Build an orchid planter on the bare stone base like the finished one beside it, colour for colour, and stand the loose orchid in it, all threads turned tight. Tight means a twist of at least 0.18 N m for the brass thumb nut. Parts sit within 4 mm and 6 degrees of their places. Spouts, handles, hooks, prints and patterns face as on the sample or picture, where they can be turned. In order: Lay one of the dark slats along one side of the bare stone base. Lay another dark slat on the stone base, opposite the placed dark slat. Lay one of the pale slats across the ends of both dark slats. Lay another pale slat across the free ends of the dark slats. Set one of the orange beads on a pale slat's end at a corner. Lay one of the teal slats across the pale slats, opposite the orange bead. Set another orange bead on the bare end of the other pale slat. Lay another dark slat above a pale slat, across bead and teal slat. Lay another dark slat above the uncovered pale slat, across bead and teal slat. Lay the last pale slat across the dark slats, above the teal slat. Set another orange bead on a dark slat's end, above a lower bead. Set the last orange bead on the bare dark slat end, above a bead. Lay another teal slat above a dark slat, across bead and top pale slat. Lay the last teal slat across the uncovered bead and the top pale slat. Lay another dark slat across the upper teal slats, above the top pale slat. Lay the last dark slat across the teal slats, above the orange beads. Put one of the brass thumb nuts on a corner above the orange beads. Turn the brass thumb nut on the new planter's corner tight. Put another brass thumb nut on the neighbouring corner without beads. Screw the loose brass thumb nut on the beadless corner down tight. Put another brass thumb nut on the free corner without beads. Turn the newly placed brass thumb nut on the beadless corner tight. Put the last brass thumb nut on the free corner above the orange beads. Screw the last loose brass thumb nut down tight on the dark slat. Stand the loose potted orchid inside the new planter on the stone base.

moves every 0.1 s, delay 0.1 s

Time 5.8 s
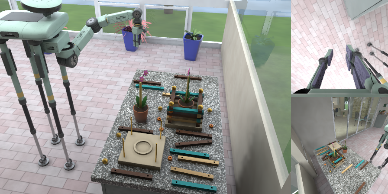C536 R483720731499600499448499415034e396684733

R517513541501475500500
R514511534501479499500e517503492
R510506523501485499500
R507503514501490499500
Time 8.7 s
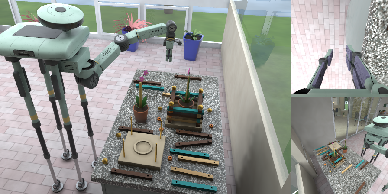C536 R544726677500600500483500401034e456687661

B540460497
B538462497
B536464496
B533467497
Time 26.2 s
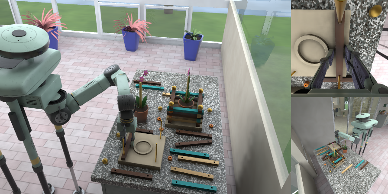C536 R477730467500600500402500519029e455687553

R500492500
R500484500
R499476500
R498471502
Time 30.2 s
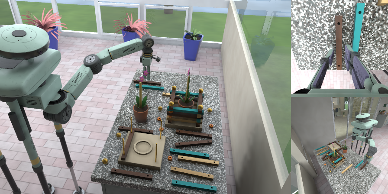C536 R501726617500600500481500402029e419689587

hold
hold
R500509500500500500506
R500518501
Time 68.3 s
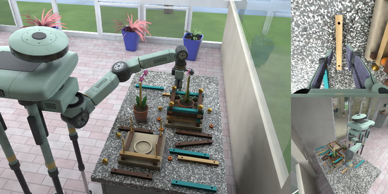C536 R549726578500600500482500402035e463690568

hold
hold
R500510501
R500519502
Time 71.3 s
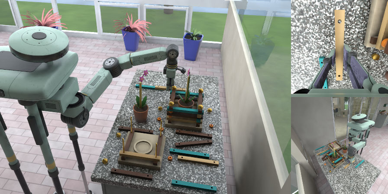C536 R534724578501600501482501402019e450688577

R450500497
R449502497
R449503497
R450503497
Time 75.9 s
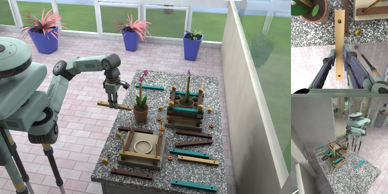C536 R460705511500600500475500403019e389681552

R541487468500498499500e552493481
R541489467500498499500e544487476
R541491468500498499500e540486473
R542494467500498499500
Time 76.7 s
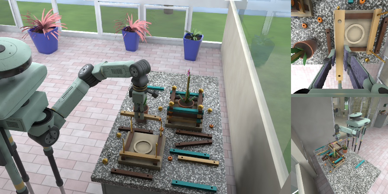C536 R492698483499600500479500402019e428674530

R516501489500499499500
R509500495
R504500498
R501500500500500499500
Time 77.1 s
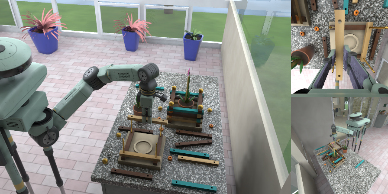C536 R501698475499600500481500402019e434673523

hold
R500500500
hold
R500500501
R497501509
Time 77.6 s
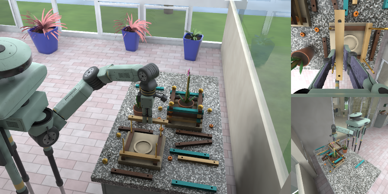C536 R501698475500600500481500402019e434673523

R494501517
R493501517
R495502511
R498504505
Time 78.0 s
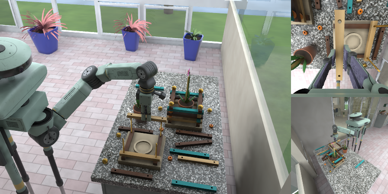C536 R500698481500600500481500402019e431674527

R500505502
R500507500
R500508500
R500507500
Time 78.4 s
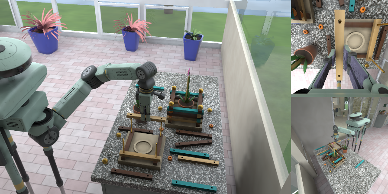C536 R499700482500600500481500402019e430675528

R500505500
R500503500
R500502500
hold
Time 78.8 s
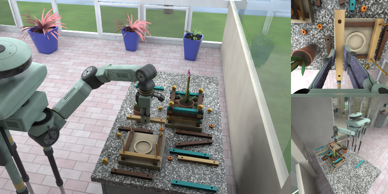C536 R499703482500600500481500402019e430676529

hold
R500500500
hold
R500502500
R500511500
R500521500
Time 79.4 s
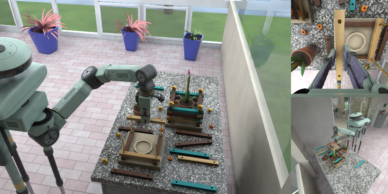C536 R499703482500600500481500402019e430677529

R500525501
R500526500
R500525500
R500525500
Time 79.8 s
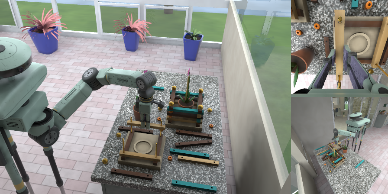C536 R499714482500600500481500402019e430681533

R500526500
R500524500
R500517500
R500508500
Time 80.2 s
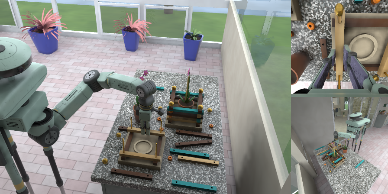C536 R499724482500600500481500402019e430686535

R499502500
hold
hold
R500500500500500500518
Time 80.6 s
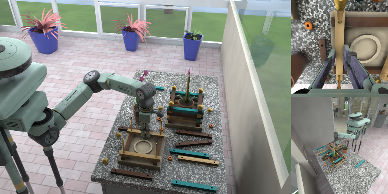C536 R499727482500600500481500402019e430687536

hold
hold
hold
hold
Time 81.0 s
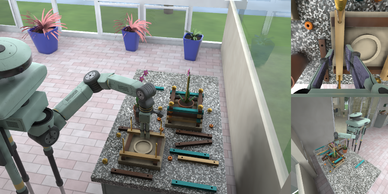C536 R499727482500600500481500402035e430687536

hold
R500499500
R500493500
R500485500
R497476500
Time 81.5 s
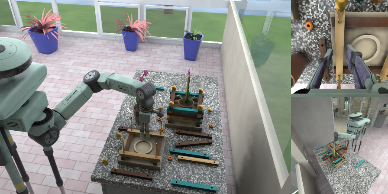C536 R499725482500600500481500402037e430686536

R493469500
R484465501500499500500
R475464503
R467468505
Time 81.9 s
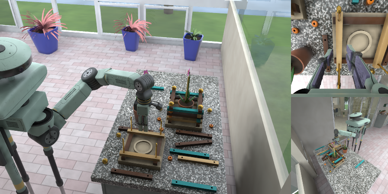C536 R497715482500600500481500402037e428681534

R463475507
R460484511
R458492515e469503519
R457500520
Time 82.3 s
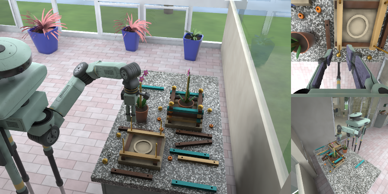C536 R483702485501600500482500402037e416676540

R457507523
R457511525
R457513526e451509517
R459515526e444503512
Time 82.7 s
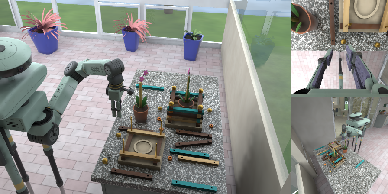C536 R464703494501600500482500402037e400681550

R460515524e441499506
R466512520e452504504
R471510518e464509503
R480508513e475508502
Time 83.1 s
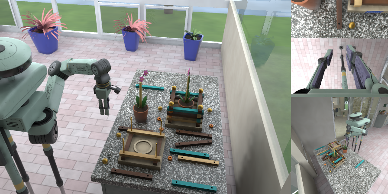C536 R447709505501600500482500402037e377682554

R487506508e481501499
R494502504
hold
R500500500
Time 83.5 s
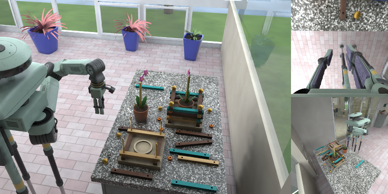C536 R440712510500600500482500402037e368684555

hold
hold
B501502500
B502505500
B503509500
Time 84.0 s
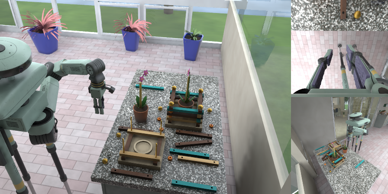C536 R440712511500600500482500402037e368684555

B504512500
B506515500
B507519500
B508522500
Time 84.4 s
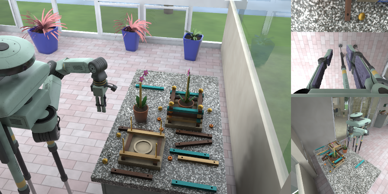C536 R442712515500600500482500402037e371684559

B509525500
B510527500
B511530500
B512533500
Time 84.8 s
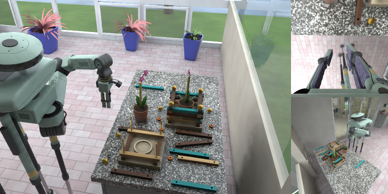C536 R448712525500600500482500402037e377684569

B512536500
B513537500
B514540500
B515541500
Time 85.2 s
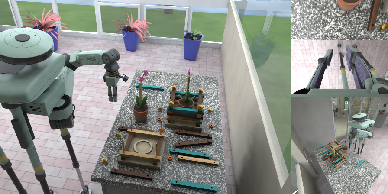C536 R455712537500600500482500402037e384684583

B515542500
B516543500
B516545500
B516545500
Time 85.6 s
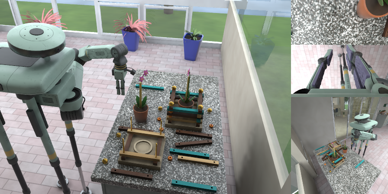C536 R464712553500600500482500402037e394684600

B516545501
B516545501
B517546500
B517545500
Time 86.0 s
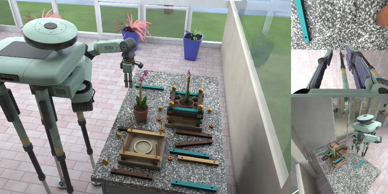C536 R474712572500600500482500402037e404684618

B516543500
B515543500
B515541500
B514539500
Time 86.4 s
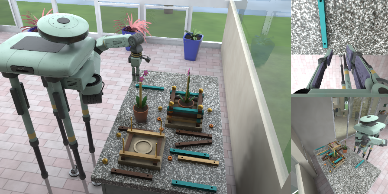C536 R484712589500600500482500402037e414684636

B514538500
B513536500
B512534500
B511530500
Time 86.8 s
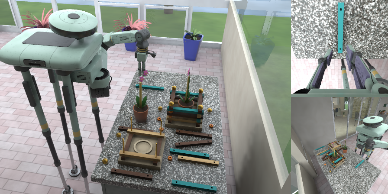C536 R494712607500600500482500402037e423684651

B510528500
B509525500
B508522500
B507519500
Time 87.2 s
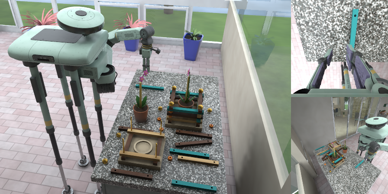C536 R501712619500600500482500402037e429684662

B506516500
B504513500
B503509500
B502505500
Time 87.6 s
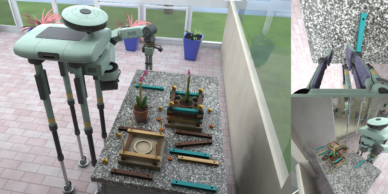C536 R505712625500600500482500402037e433684669

hold
hold
hold
hold
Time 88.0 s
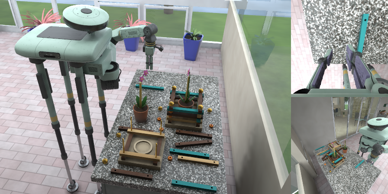C536 R505712626500600500482500402037e434684670

hold
R505499494
R511497488
R519495480e529493499
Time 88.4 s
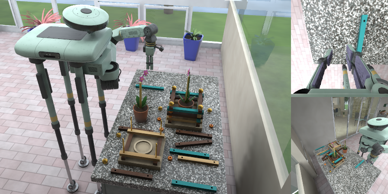C536 R507711625500600500482500402037e435684670

R526494474e542495499
R531493468500499500500e554497496
R534492463e560498492
R536492461e562498487
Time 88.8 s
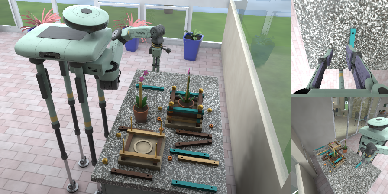C536 R518709612500600500483500401037e452681668

R537492462500499499500e556495482
R536492462e548489477
R537491461
R536491462
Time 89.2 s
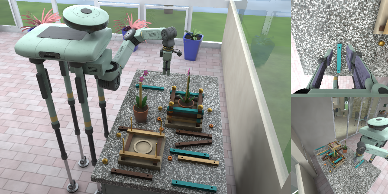C536 R533705595499600501484500401037e476678660

R536491462499499499500
R536491461
R537491461500499499500
R537492462
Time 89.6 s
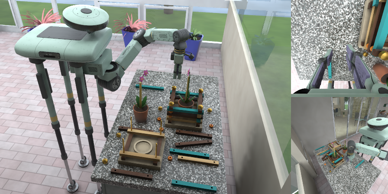C536 R546701580499600500485500401037e492671645

R536492463500499499500
R536492462
R537493462
R538495461
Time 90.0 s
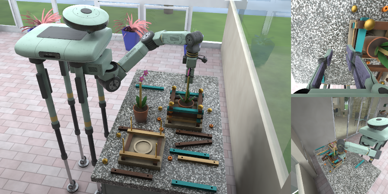C536 R561698563499600501486500401037e505668626

R537496462500499499500
R536499461
R536504460
R533512460499500499500
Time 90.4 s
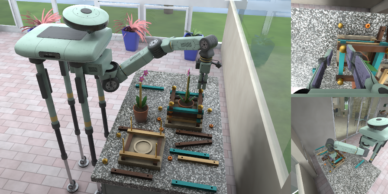C536 R578696543499600501487500401037e516670602

R529519461498499499500
R523526461494500499500
R516532461489502500500
R510537465488502501500
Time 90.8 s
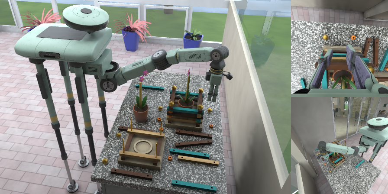C536 R587703527498600496488496401037e521677579

R506539466489503500500
R502535472493503500500
R500530477496502500500
R500522483498502499500
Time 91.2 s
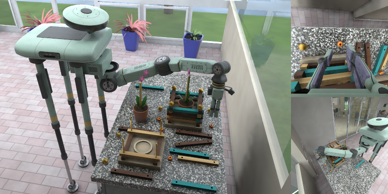C536 R589720511496598482484482403037e525686578

R501514490
R501507496
hold
hold
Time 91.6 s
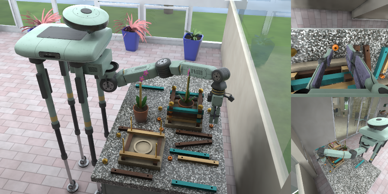C536 R589725507497598481482481403037e526689577

hold
R500509502
R499519504
R499523504
R500521503
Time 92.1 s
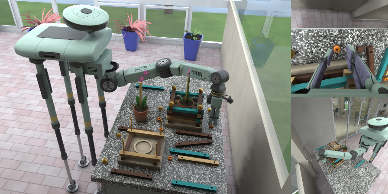C536 R589729508497598481482481403037e527691580

R500515501
R500510500
R500505500
hold
